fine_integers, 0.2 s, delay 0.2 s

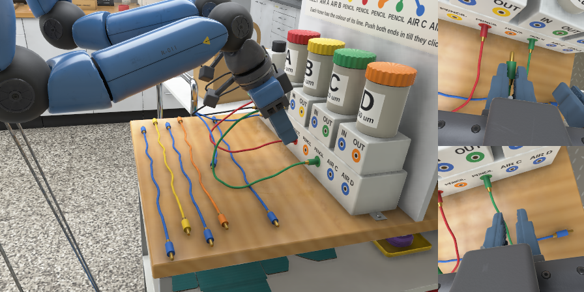R 587 -133 130, 53 -6 -84, -10 -99 0, 17. L 600 -21 145, 53 -25 -81, 0 -96 29, 11. Base. Camera 286 -693 415, 26 85 -46, 96 -27 5
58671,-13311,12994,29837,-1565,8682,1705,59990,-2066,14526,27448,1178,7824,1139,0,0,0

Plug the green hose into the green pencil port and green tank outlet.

55364,-21219,13714,29447,-3464,8456,1705,61853,-9605,13068,27447,1169,7821,0,0,-3,-1
